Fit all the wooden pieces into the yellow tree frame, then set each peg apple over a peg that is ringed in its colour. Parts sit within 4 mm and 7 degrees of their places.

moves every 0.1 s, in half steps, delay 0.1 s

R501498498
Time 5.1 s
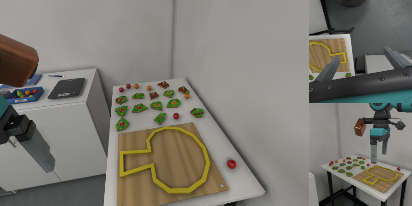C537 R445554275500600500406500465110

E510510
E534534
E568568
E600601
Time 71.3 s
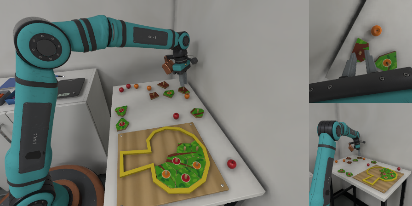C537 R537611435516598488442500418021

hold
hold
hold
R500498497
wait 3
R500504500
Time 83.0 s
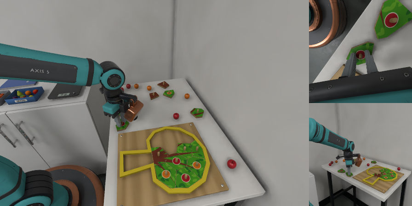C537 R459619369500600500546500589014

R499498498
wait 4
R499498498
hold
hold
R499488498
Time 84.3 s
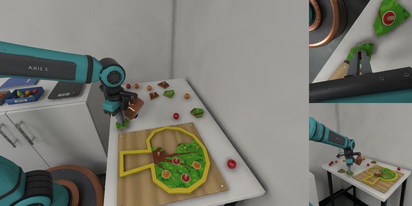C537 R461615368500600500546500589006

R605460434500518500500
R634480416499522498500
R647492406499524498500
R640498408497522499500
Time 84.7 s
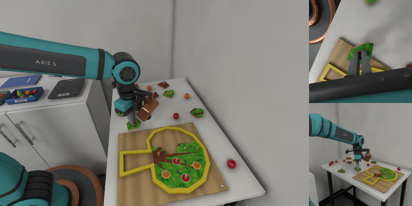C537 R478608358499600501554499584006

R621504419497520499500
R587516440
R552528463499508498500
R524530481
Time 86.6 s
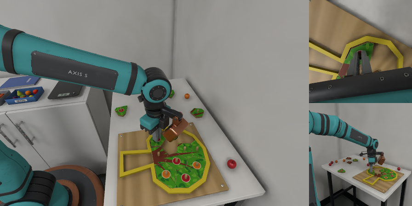C537 R498616344500600500564500577006

R494506499
hold
hold
R497498500
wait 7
R497498500500500500515
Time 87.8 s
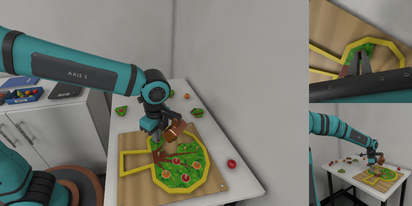C537 R498617344500600500564500577006

hold
hold
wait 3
R497492500
R498486501
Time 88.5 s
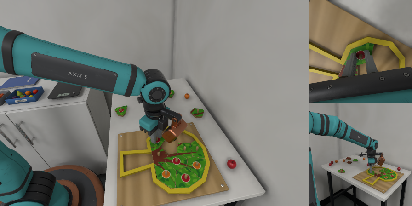C537 R498617344500600500564500577021

R499472508
R502464522
R510466556
R520476593
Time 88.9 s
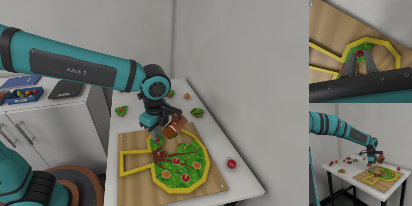C537 R498613346500600500564500577021

R529486632
R532494658501498502500
R535496674
R537498680
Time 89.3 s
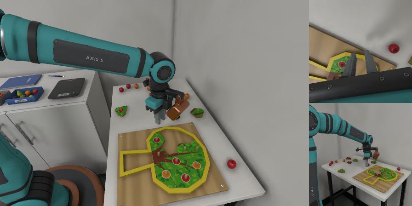C537 R503611367500600499564501577021

R538498681502498499500
R536498683
R535500683
R535500680503498500500
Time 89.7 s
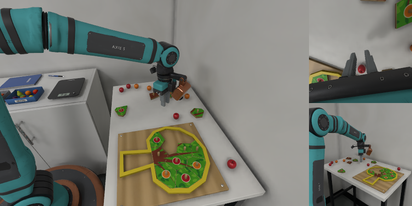C537 R509611396500600499563501578021

R535502667
R530504645
R522504608
R514500568
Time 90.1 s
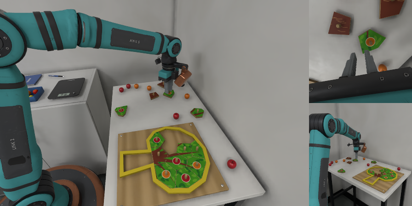C537 R515612422500600499562501578021

R506498533
hold
hold
hold
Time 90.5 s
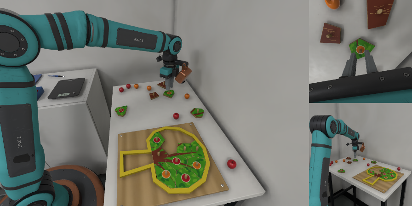C537 R516612428500600500562500578021

hold
R499506498
R497516500
R497528500
R497534500
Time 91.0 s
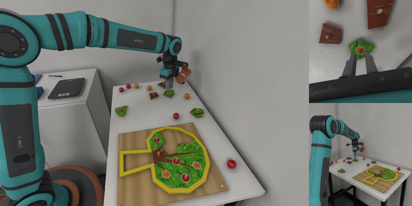C537 R516613428500600500562500578021

R499532498
R499526498
hold
hold
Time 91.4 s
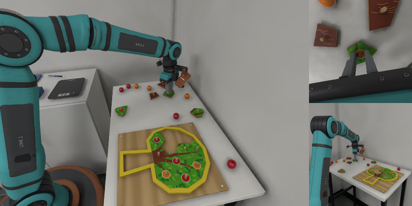C537 R516619428500600500562500578021

hold
R499498498500500500478
hold
hold
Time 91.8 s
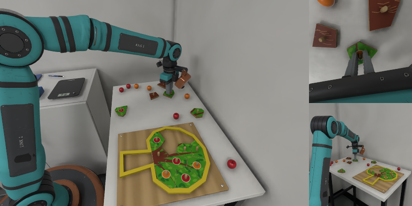C537 R516619428500600500562500578007

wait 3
R499488498
R498474497500498500500
R496452482500488500500
R496436462500474500500
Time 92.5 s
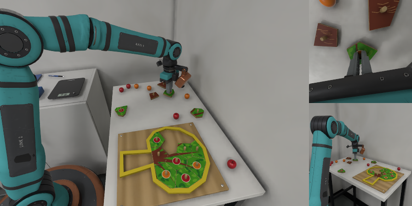C537 R516617428500600500562500579006

R494440426500450500500
R491456394500426500500
R489476366500406500500
R488488351499396498500
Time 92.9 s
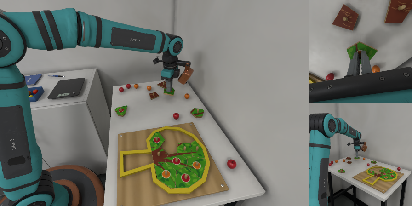C537 R515609416499600500537500593006

R487494343499390498500
R487496340500388498500
R486498340498386500500
R487498340498386500500
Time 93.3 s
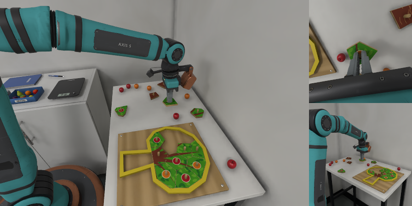C537 R513608391500600501477499597006

R487498340498386499500
R487498342498390499500
R487500356498398499500
R488506377499412501500
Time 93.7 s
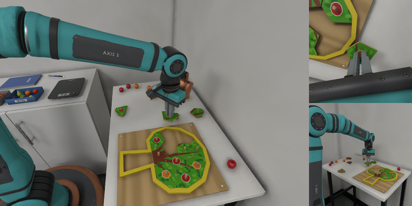C537 R512608366500600501424500565006

R491516414498438501500
R494526448498462501500
R496528476
R498522490
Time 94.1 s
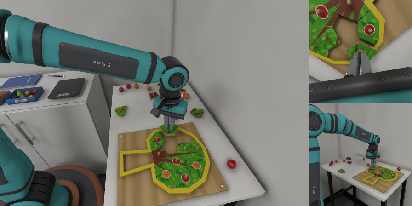C537 R510611352499600500407499536006

R499512496
hold
hold
hold
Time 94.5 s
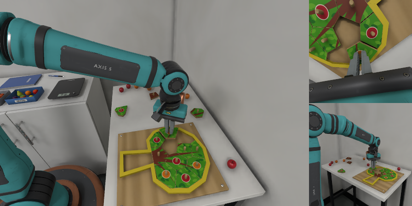C537 R511614351500600500406500534006

hold
hold
hold
R496498501
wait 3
R498498501500498500500
R500502500
R500506500
R498508501
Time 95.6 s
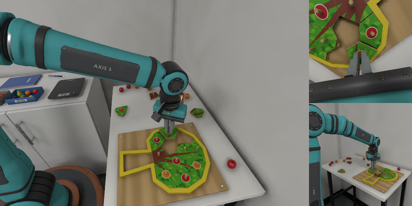C537 R510614351499600500406500534006

R494508502
R494508502
R494508502
R494506502
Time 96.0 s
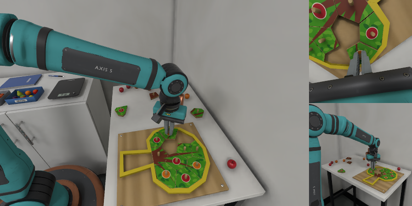C537 R510616351499600500406499534006

hold
hold
hold
R498498501500500500500
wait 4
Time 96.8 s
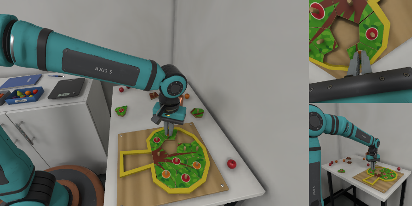C537 R510617351500600499406500534006

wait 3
R498498501500500500515
hold
R496496501
R496496501
hold
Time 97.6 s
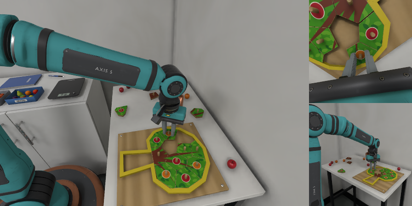C537 R510617352500600499406500533021

hold
hold
R498492501
R496484501
R491472505
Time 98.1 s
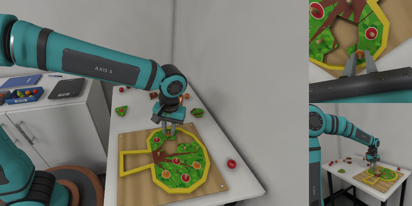C537 R510617352500600499406500534021

R481464511
R454466531
R424474555
R392484579
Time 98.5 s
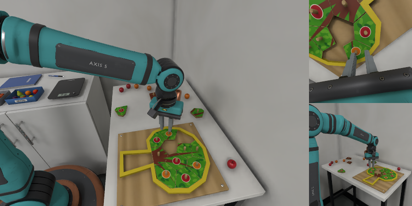C537 R506612354500600499406500533021

R372492594502500499500
R358496603
R353498607
R352500610
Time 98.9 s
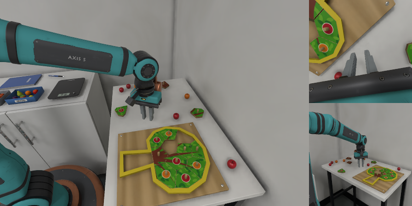C537 R486611369500600499406500534021

R353502607
R363504599
R380504587
R412504563
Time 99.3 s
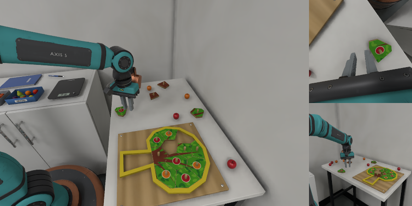C537 R464611386501600499406501534021

R444500539
R471498519
hold
hold
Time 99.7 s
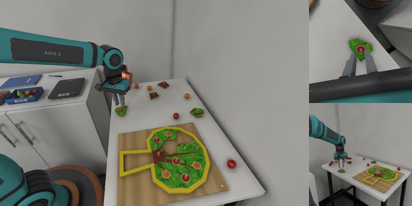C537 R455612393500600500406500533021

hold
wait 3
R502500499
hold
hold
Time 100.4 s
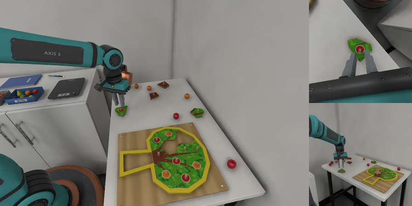C537 R455612393500600500406500534021

R499498498
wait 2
R497506499
R499516496
R499528496
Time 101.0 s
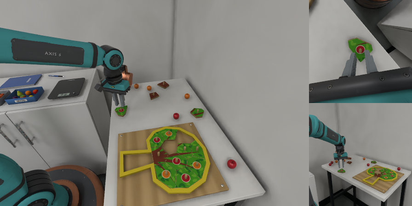C537 R455612393500600500406500534021

R499534496
R499532498
R500524500
hold
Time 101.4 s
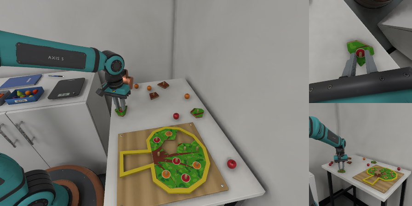C537 R455618393500600500406500534021

R497506499
hold
R497498499500500500478
hold
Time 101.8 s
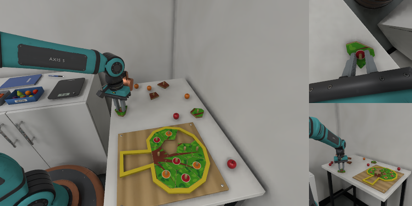C537 R455619393500600500406500534021

R500498500
hold
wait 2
R499488498
R501476497500498500500
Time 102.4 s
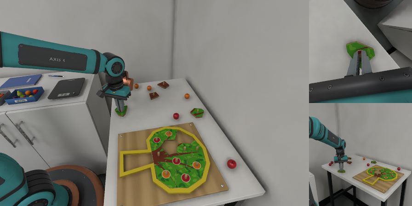C537 R455619393500600500406500534006

R511454490500494500500
R528440477500488500500
R561442456500476500500
R593456436500466500500
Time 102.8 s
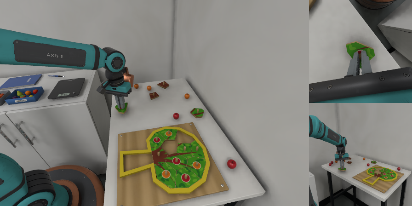C537 R457612391500600500404500530006

R620476419500456500500
R635488409498448499500
R644494403498444498500
R645498398498444498500
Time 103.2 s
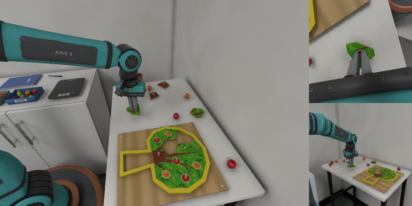C537 R476608379499600501400499506006

R647498398498444498500
R647500397498444498500
R648500398498444498500
R645500401498444500500
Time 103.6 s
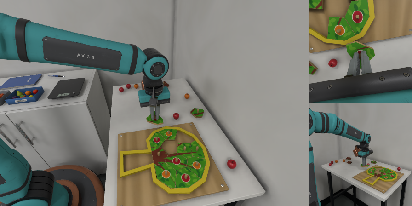C537 R500608363499600501403500474006

R629502412498450499500
R607508426498458499500
R573518449499472497500
R542528469499482497500
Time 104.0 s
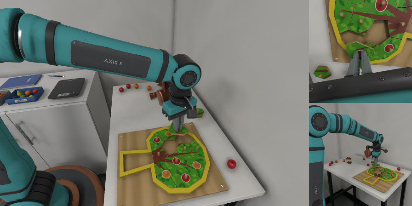C537 R520609349499600500414499450006

R518528485
R506522494
R501512498
hold
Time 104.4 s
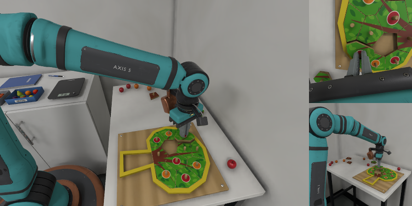C537 R524613346500600500417500445006

R497500501
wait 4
R496496502
hold
hold
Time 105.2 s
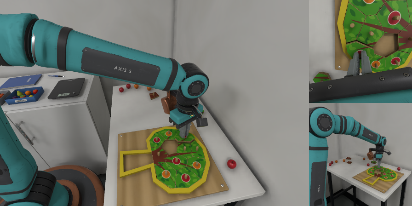C537 R524614346500600500416500445006

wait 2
R500500500
R500502500
R500504500
R498506499
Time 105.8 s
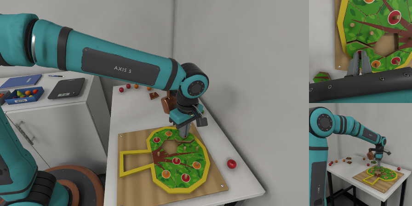C537 R524614347500600500416500445006

R497506501
R497508501
R499508502
R500508500
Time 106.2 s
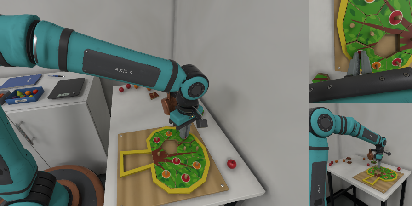C537 R524615346500600500416500445006

R500504500
hold
hold
hold
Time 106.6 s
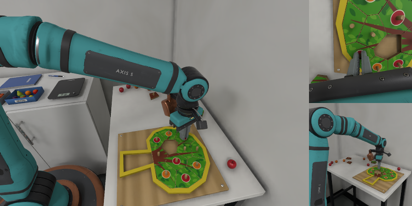C537 R524617346500600500416500445006

R499498502500500500515
R499496502
hold
hold
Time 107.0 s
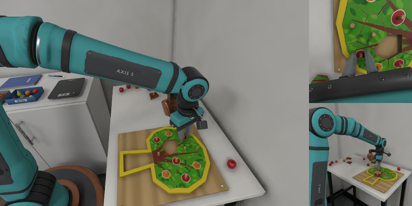C537 R525617347500600500416500445021

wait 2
R497494501
R497488501
R499476504
R502466511498498499500
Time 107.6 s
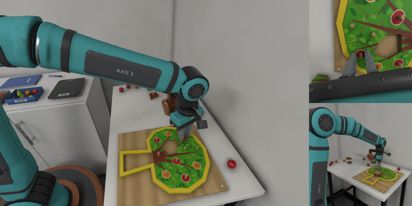C537 R524616347500600500416500445021

R515466532495494497500
R529472558493488496500
R551482589488482492500
R564490615488476489500
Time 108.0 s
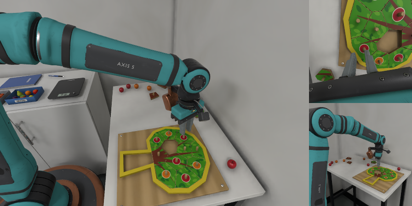C537 R527612351501600498418500443021

R573496633485472487500
R575498638486472486500
R568500627488474487500
R558500608490478488500
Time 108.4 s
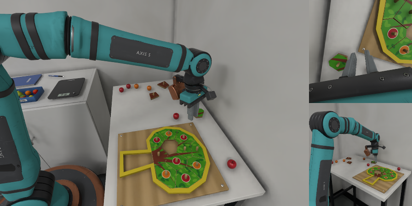C537 R538611370508599491427499432021

R540500576493484490500
R524498546496490493500
R512498522
hold
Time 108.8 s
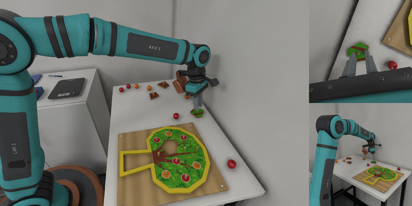C537 R546611384514598487434499425021

hold
hold
hold
R498506501
R500516500
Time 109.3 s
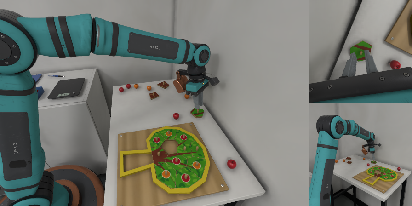C537 R547611386515598487435500424021

R500528500
R500534500
R497532500
R497524500
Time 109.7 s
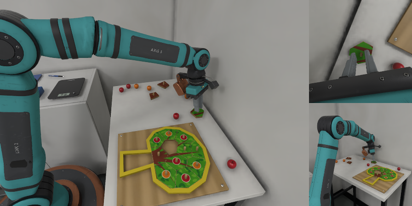C537 R547616386515598487435500424021

R497512500
hold
hold
R497498500500500500478
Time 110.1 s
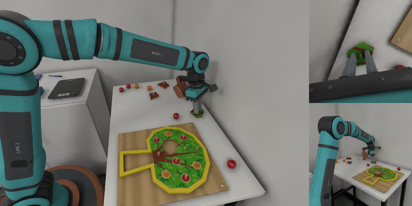C537 R547619386515598487435500424021

hold
hold
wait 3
R497486500
R496474498
